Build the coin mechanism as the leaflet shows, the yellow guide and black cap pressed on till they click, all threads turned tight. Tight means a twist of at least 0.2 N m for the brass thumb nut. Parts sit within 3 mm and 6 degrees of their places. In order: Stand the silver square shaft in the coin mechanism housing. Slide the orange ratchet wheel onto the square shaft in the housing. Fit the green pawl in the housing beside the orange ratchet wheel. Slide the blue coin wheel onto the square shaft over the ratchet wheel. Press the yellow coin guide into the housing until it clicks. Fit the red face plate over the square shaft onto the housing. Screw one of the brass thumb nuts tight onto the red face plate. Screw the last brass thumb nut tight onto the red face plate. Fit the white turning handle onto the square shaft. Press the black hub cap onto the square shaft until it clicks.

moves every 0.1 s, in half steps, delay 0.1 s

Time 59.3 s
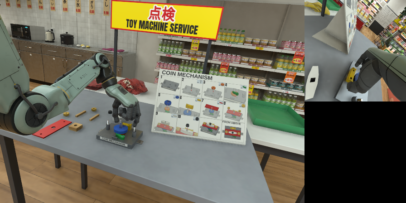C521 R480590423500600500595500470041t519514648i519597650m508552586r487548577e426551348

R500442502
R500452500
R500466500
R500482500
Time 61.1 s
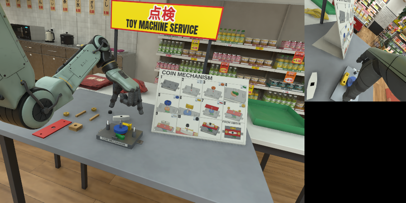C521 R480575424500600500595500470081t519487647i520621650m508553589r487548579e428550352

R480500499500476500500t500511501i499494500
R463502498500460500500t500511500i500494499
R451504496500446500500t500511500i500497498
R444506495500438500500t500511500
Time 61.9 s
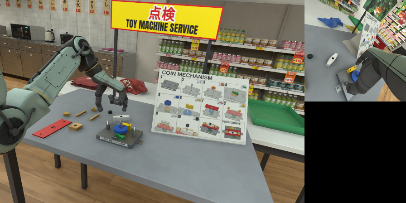C521 R464577423500600500594500533048t520512646i520606650m508553589r487548579e421555331

R445512497502436502500t500501495i500494492
R444514495502436502500t500501497i500496492
R446514494500436502500t501504495i500500501
R447514496500438502500t501509496i501494502m500500498r500500498
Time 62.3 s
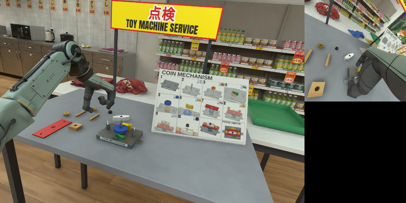C521 R452580422501600500567499574037t520518637i520595640m508553589r487548579e418555318

R447516496500438502500t500500499i501499496m500500501r500500501
R445516497500436502500t500503500i501495498m499500500r500500499
R445516497500436502500t500510499i501489497m500500497r500501498
R447518498500436502500t501518495i502482495r500500496
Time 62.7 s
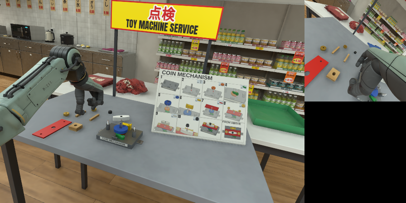C521 R440583421501600500525500597031t521522634i521591638m508553589r487548579e416555312

R447518498501436504500t501514496i502486495m500500496r500500496
R447518498501436504500t501505498i501495498m500500496r500500497
R449518498500436502500t501492499i500508496m500499504r500500504
R447520496498436502500t500488499i499512496m500499505
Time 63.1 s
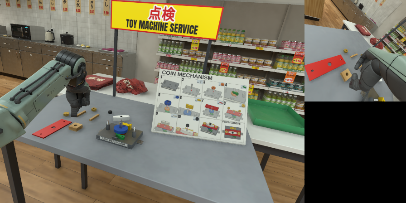C521 R428586420500600501477499597007t522538630i523575634m508553584r487549574e416555313

R447520496498436502500t500486501i499513497m500500506
R447522498498436502500t498488505i498511504m500501502
R449522496498436502500
R451522496498438502500
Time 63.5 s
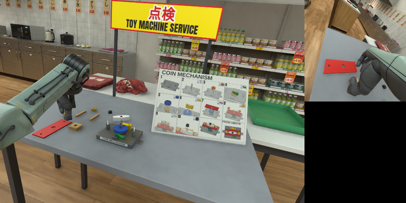C521 R416591419500600500434500575029t522523631i522590632m508552590r487549579e418555319

R451524498500440502500
R461522498500450502500t499500500
R478518499498464500500t500501500
R490512500498480500500
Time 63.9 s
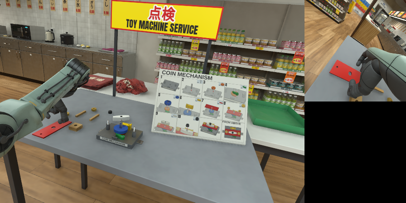C521 R406596419500600501409500541035t520519634i521593635m508553590r487549579e420555328

hold
R500500500
hold
hold
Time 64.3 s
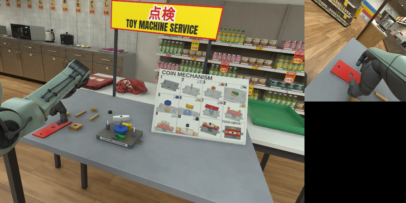C521 R405597418500600500405500532034t521520634i521593635m508553590r487549579e420555330

R500506500
R502516498500502500500
R501524496
R500526498
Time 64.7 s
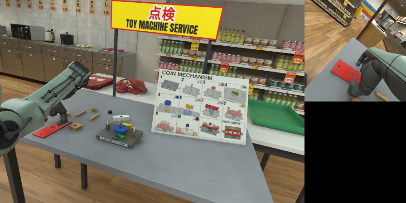C521 R405599418500600500406500533034t521520634i521593635m508553590r487549579e420555330

R500524500
R500518500
R500510500
hold
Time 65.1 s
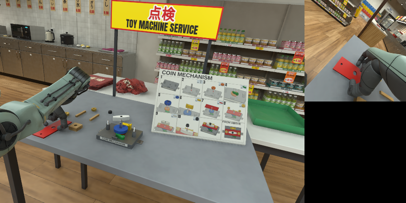C521 R405604418500600500406500533034t521520634i521593635m508553590r487549579e420555329

hold
Ri501497496
R500504500i501495495
Ri501495496
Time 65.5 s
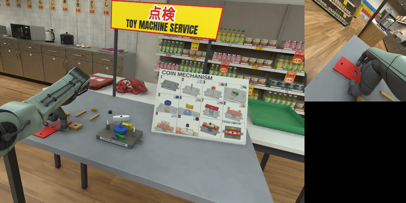C521 R405604418500600500406500533033t521520634i521591633m508553590r487549579e420555329

Ri500501500
Rt500504499i500498500m500500499r500500499
Rm500500497r500500497
R500504500i501496499m500500496r500500496
Rt501504499m500500496
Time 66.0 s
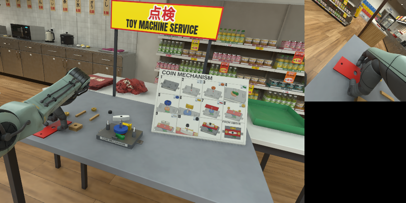C521 R405604418500600500406500533031t520521633i522590631m508553588r487549577e420555329

Rm500500497r500501498
Rm500500498
Rr500501499
hold
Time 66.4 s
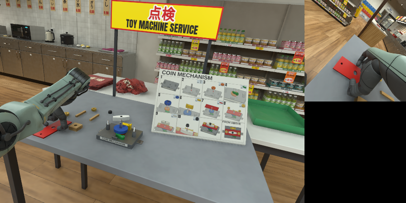C521 R405604418500600500406500533031t521521633i522590631m508553584r487550574e420555329

hold
R500498500
R500494500
R500488500t500505497i500496498m500500499
R502480500500504500500t501504496i500497499r500500499
R514470498500514500500t500498498i500500501m500500502r500499502
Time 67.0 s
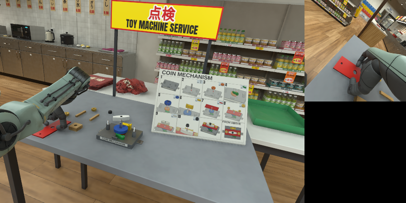C521 R405603418500600500406500533026t521524632i523586630m508553584r487550574e420555329

R514476498498514500500t500499498i500498501m500500507r500499506
Rt500502500i500496501m500500506
Rt501505499
Rt501505500i501495500
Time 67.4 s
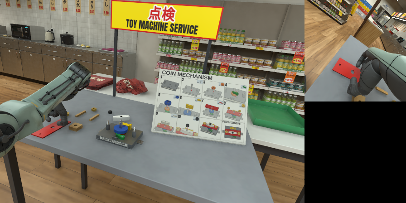C521 R407599418500600499408500540023t522525629i523583630m508552589r487549579e420555328

R500500500t500504500i500495500
Rt500500501i500501500
R494492501500494500500t500495500i499509500
R488484502500488500500t499491501i498512501
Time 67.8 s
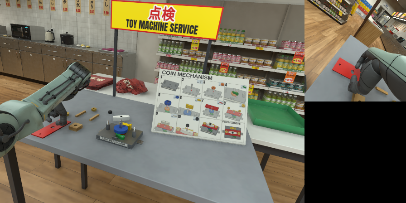C521 R407599418500600499408500540016t522531629i523578631m508553589r487549580e420555328

R486490502500484500500t498491505i498511505
R488502502500486500500
R494506501500492500500t499497503
hold
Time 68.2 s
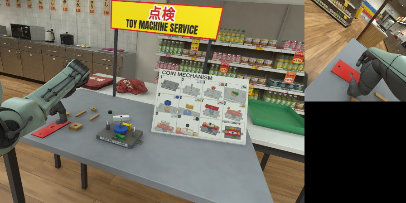C521 R404597418500600500405500531033t521521633i521592635m508553589r487549580e420555331

Rt499500500
Rt501500500
Rt501500500
R500506500500502500500
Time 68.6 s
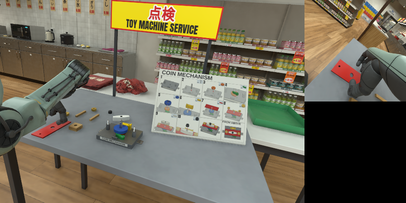C521 R404598418500600500404500529034t520520634i521593636m508553589r487549580e420555331

R500516498502504500500
R500524498502504500500
R500526500
R500522500
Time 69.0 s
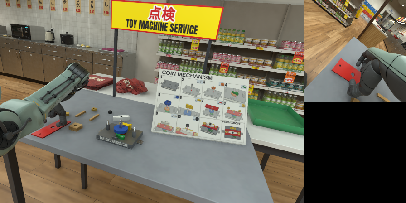C521 R404601418500600500405500531034t521520634i521593636m508553589r487549580e420555329

R500518500
R502510500
hold
hold
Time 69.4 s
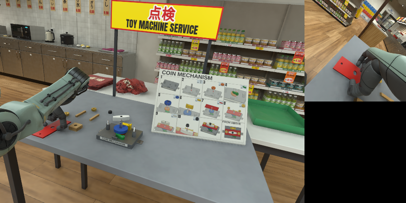C521 R404604418500600501405500532034t521520634i521593635m508553589r487549580e420555329

R500504500t500501499i500499499
Rt501504495i501496495
R500502498t501505495i501495495
Rt500502499i500501500
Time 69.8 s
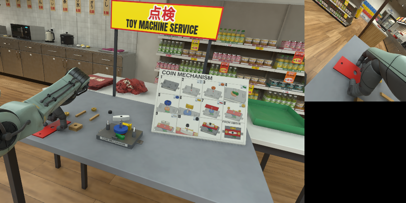C521 R404604418500600501405500532032t522521632i521591634m508553589r487549580e420555329

Rt499502502i500496501m500500499r500500498
R500500500t499503502i501494501m500500496r500500496
R500504500t500502500i501495499
Rt500503499m500500496r500500496
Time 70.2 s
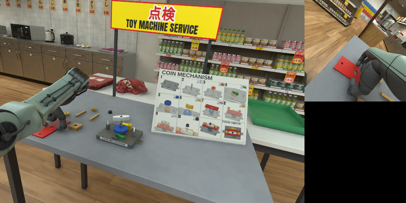C521 R404604418500600501405500532031t521522632i521591633m508553588r487549578e420555329

hold
Ri500497499m500500498
R500502500
hold
R500504500t501505499i501495499m500500498r500501499
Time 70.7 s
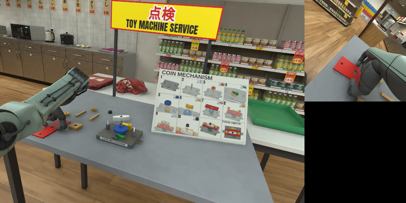C521 R404604418500600501405500532031t521521631i522590632m508553582r487549574e420555329

hold
Rt501507499i501494499m500500497r500501497
hold
Rt500508498i500493498m500501498r500501497
R500500500
R500498500t500510498i501491498m500501498r500501498
R500496500
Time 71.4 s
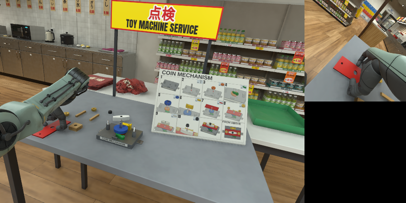C521 R404604418500600501405500532031t522522631i521590632m508554580r487551570e420555329

R500490500500502500500m500500497r500501498
R502482500
R512470498500512500500
R524460500500524500500
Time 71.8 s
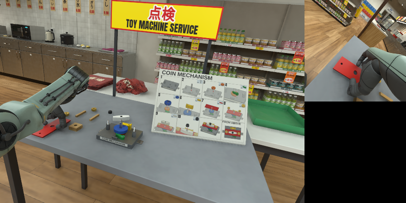C521 R404602418500600500405500533031t521522632i521591633m508554577r486552568e420555329

R550452498500540500500
R580446496500554500500
R598450493498562500500
R604456494498564498500
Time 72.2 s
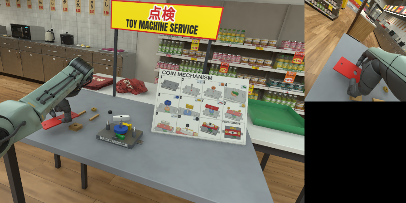C521 R415592418500600501419500558031t521522632i521591633m508554576r486552568e419555324

R606462493500564498500
R608466493500564498500
R610472493500564498500
R610476493500564498500
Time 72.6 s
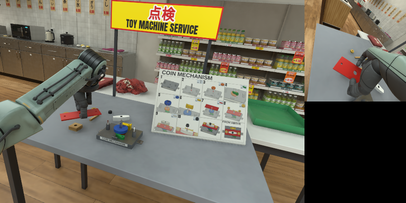C521 R441582416499600500461500592031t521522632i521591633m508554576r486552568e418555320

R613480495498564498500
R613486495497564496500
R602498494499560496500
R586510495500552498500
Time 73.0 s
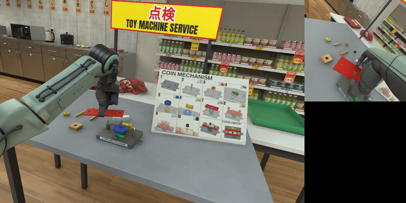C521 R462579414499600500502500600031t521522632i521591633m508554576r486552568e420555321

R558518497500536498500
R530520499499522496500
R510514500499510496500
hold
